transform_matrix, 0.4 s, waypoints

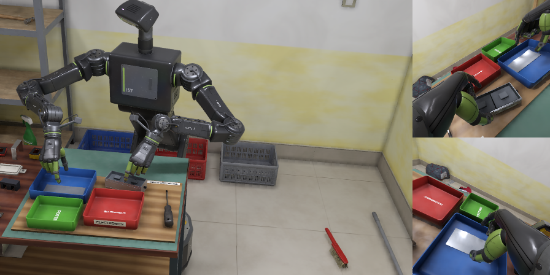R 587 -128 96, -1 24 -97, 99 14 3, 45, tips 15 6 124, 15 87 125, 6 43 74, -10 40 66, -21 39 59. L 487 103 89, -2 -33 -94, -100 7 0, 47, tips 15 -5 124, 15 -89 125, 6 -44 74, -10 -40 66, -21 -39 60. Base. Camera 1926 640 1165, -85 -15 -51, -22 97 7
right matrix: -0.143 0.990 -0.008 0.587 0.960 0.140 0.242 -0.128 0.241 0.027 -0.970 0.096; gripper: 0.045; thumb: 0.015 0.006 0.124; index: 0.015 0.087 0.125; middle: 0.006 0.043 0.074; ring: -0.010 0.040 0.066; little: -0.021 0.039 0.059
left matrix: -0.068 -0.998 -0.020 0.487 -0.942 0.071 -0.327 0.103 0.328 -0.003 -0.945 0.089; gripper: 0.047; thumb: 0.015 -0.005 0.124; index: 0.015 -0.089 0.125; middle: 0.006 -0.044 0.074; ring: -0.010 -0.040 0.066; little: -0.021 -0.039 0.060
base: 0.000 0.000 0.000

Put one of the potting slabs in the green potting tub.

right matrix: -0.143 0.990 -0.008 0.587 0.960 0.141 0.242 -0.128 0.241 0.027 -0.970 0.096; gripper: 0.069; thumb: 0.015 -0.011 0.123; index: 0.015 0.105 0.124; ring: -0.010 0.040 0.065; little: -0.021 0.039 0.058
left matrix: -0.068 -0.997 -0.020 0.487 -0.943 0.071 -0.326 0.103 0.327 -0.003 -0.945 0.089; gripper: 0.046; middle: 0.006 -0.043 0.074; little: -0.020 -0.039 0.060
